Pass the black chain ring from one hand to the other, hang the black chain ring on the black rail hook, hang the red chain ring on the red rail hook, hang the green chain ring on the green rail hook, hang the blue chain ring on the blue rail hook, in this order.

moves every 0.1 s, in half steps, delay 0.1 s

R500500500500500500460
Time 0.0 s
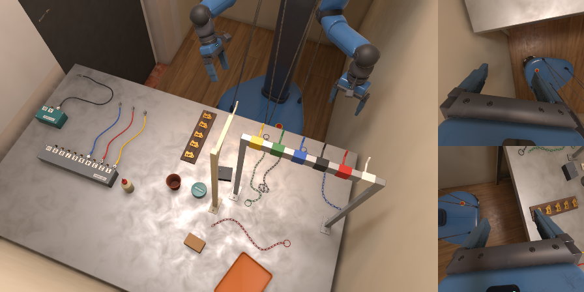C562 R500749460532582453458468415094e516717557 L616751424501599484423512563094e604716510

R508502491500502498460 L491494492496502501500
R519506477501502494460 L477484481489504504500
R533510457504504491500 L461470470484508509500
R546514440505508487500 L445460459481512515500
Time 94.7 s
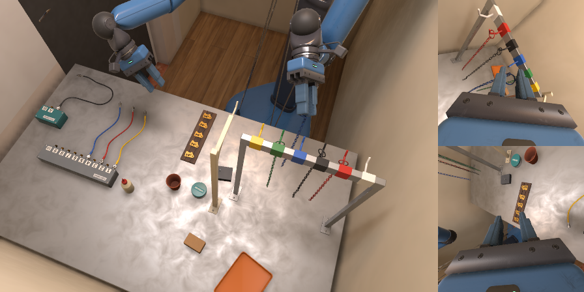C562 R448711415554577465417554490036e473670492 L553668362501539408424440474024e586709452

hold
hold
hold
hold
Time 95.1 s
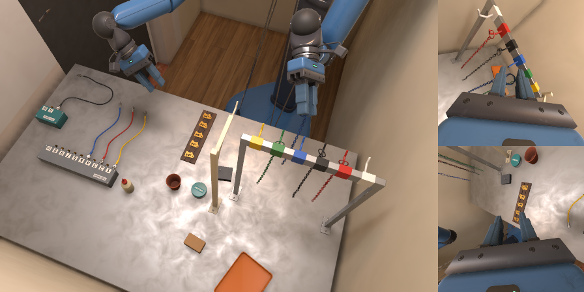C562 R448711415554577465417554490036e473669492 L553668362501539408424440474024e586709452

hold
hold
hold
hold
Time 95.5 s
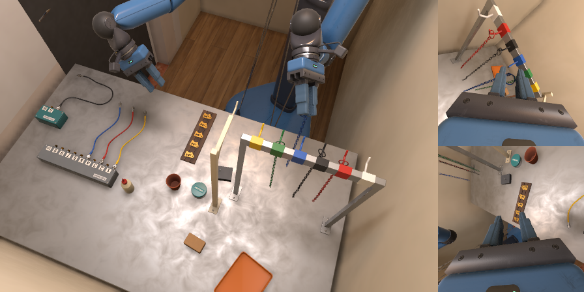C562 R448711415554577465417554490036e473669492 L553668362501539408424440474024e586709452

hold
hold
hold
hold
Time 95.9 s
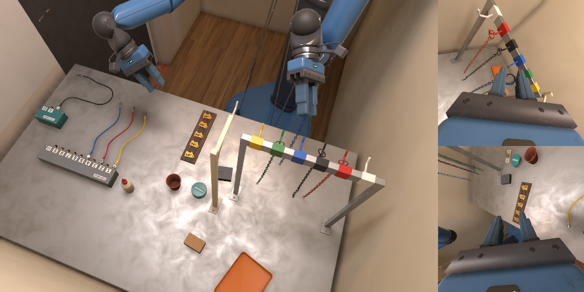C562 R448711415554577465417554490036e473669492 L553668362501539408424440474024e586709452

hold
hold
hold
hold
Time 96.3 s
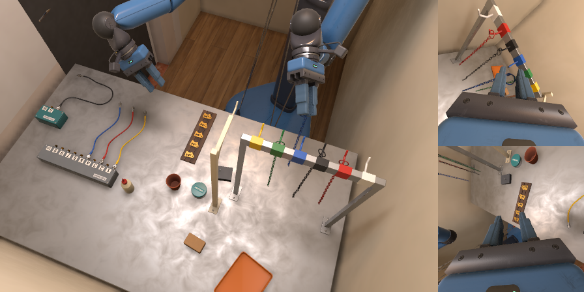C562 R448711415554577465417554490036e473669492 L553668362501539408424440474024e586709452

hold
hold
hold
hold
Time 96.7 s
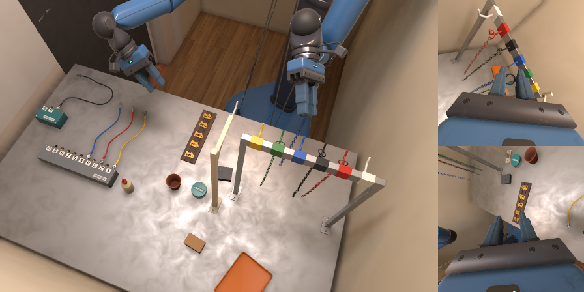C562 R448711415554577465417554490036e473669492 L553668362501539408424440474024e586709452

hold
hold
hold
hold
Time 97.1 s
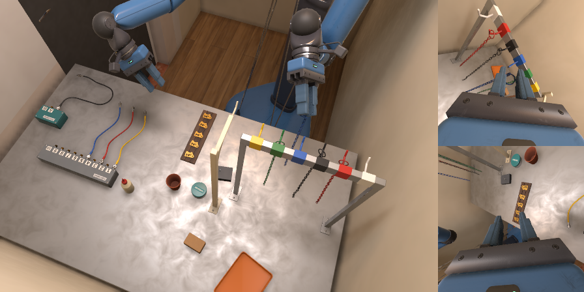C562 R448711415554577465417554490036e473669492 L553668362501539408424440474024e586709452

hold
hold
hold
hold
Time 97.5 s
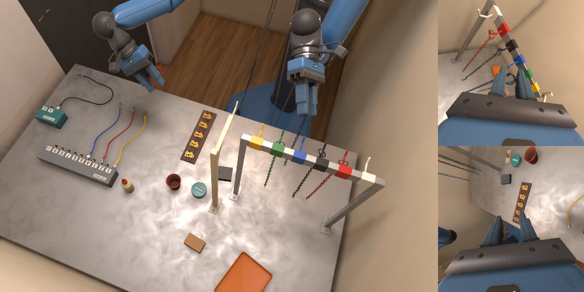C562 R448711415554577465417554490036e473669492 L553668362501539408424440474024e586709452

hold
hold
hold
hold
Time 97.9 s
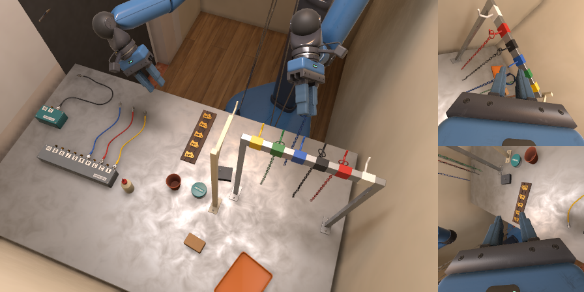C562 R448711415554577465417554490036e473669492 L553668362501539408424440474024e586709452

hold
hold
L503502482
L509504463
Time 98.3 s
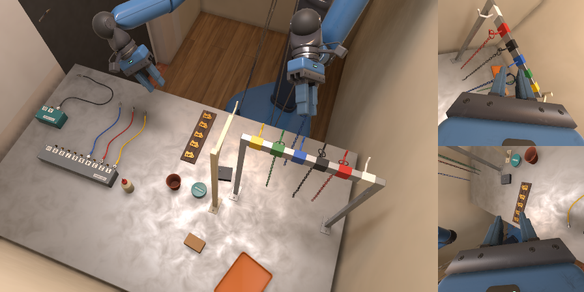C562 R448711415554577465417554490036e473669492 L553668362501539408424440474024e586709452

L511506453502500502500
L509512453
L503518462500500500500
L497522475
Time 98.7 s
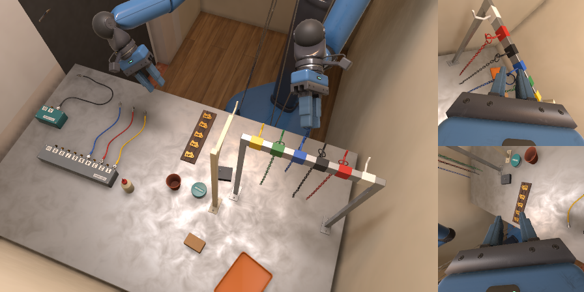C562 R448711415554577465417554490036e473669492 L555670352500540408425440473024e586708447

L493522484
L492520486
L495514485
L495510485500500500512
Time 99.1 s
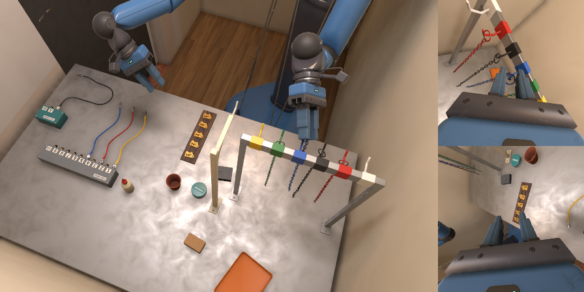C562 R448711415554577465417554490036e473669492 L554675348501539408425440474024e587708447

L496504489
hold
hold
hold
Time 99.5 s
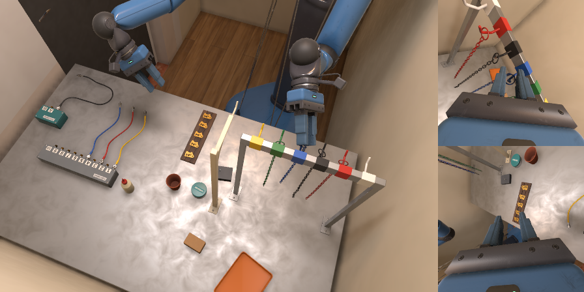C562 R448711415554577465417554490036e473669492 L553677345501539408425440474027e587708446

hold
hold
hold
hold
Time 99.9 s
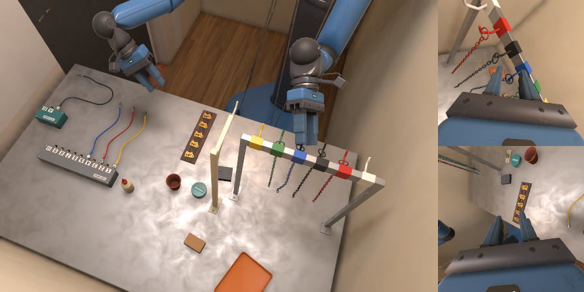C562 R448711415554576465417554490036e473669492 L553676345501539408425440474036e587708446

hold
hold
hold
hold
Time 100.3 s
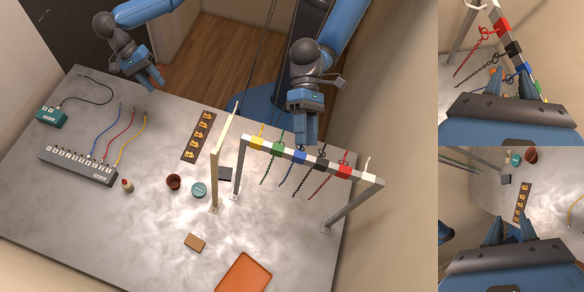C562 R448711415554577465417554490036e473669492 L553676345501539408425440474036e587708446

hold
hold
hold
hold
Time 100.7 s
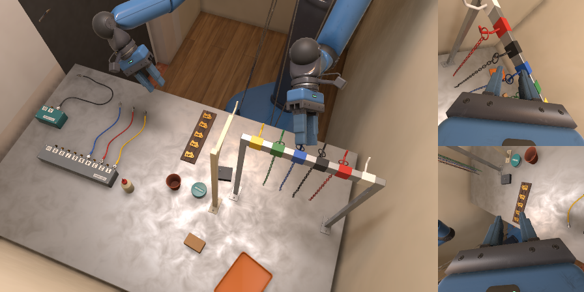C562 R448711415554577465417554490036e473669492 L553676345501539408425440474036e587708446

L500492518
L501486539
L506486562506498503500
L515490580513494505500
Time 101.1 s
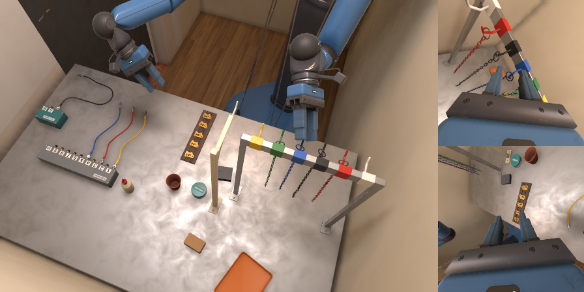C562 R448711415554577465417554490036e473669492 L553675349500539408425440474036e587708448

L522506584520492504500
L525524578522492504500
L521524559520492504500
L515514538514494503500
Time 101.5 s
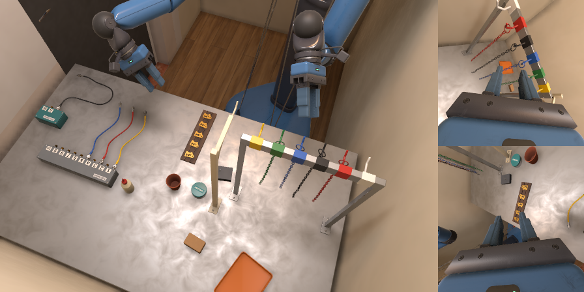C562 R448711415554576465417554490036e473669492 L557676367503551414428441463036e588710453

L507508516
L501504504
L500500500502500498500
hold
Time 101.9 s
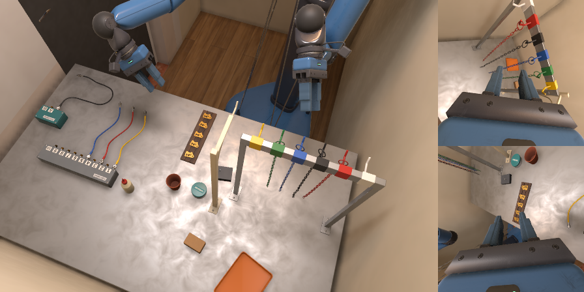C562 R448711415554577465417554490036e473669492 L559678372505556417430443458036e588711455

L502498500500500500500
hold
hold
hold
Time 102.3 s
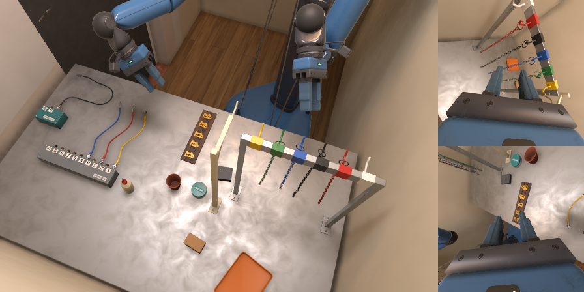C562 R448711415554576465417554490036e473669492 L559678372505556417430443457036e588711454

hold
hold
L500500502
hold
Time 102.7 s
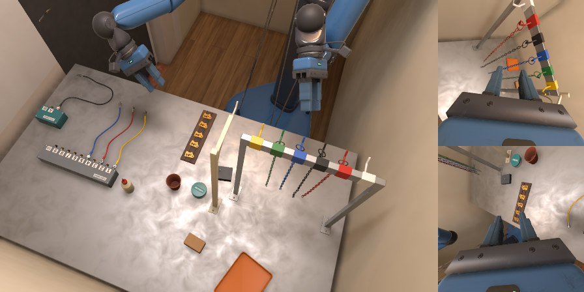C562 R448711415554577465417554490036e473669492 L559678372505556417430443457036e588711454

hold
hold
hold
hold
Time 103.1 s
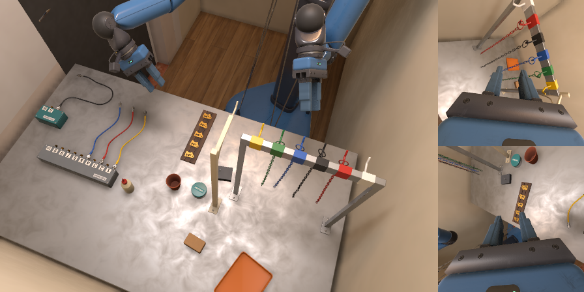C562 R448711415554577465417554490036e473669492 L559678372505556417430443457036e588711454

hold
hold
hold
hold
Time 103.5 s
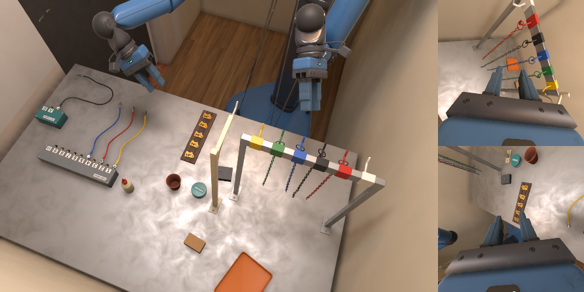C562 R448711415554577465417554490036e473669492 L559678372505556417430443457036e588711454

hold
hold
hold
hold
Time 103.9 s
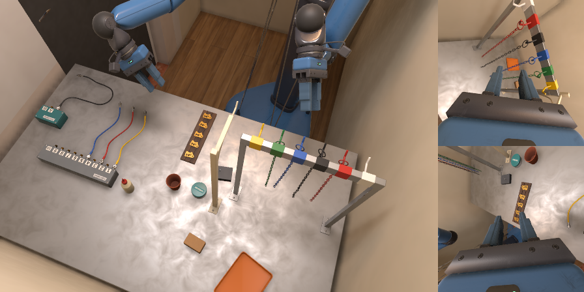C562 R448711415554577465417554490036e473669492 L559678372505556417430443457036e588711454

hold
hold
hold
hold
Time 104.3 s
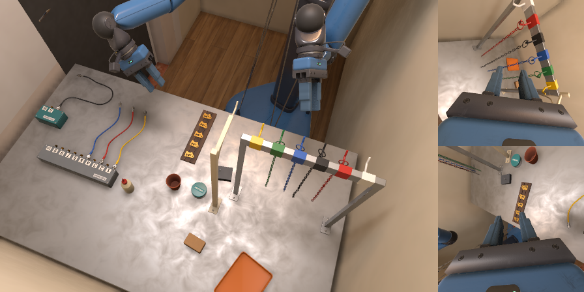C562 R448711415554577465417554490036e473669492 L559678372505556417430443457036e588711454

hold
hold
hold
hold
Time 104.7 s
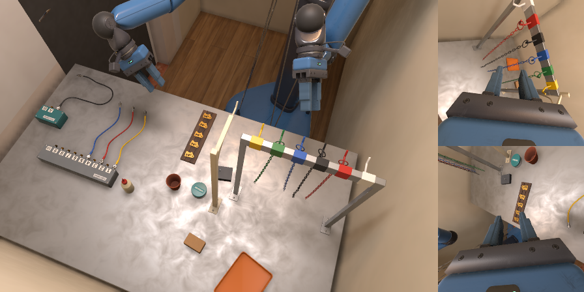C562 R448711415554577465417554490036e473669492 L559678372505556417430443457036e588711454

done
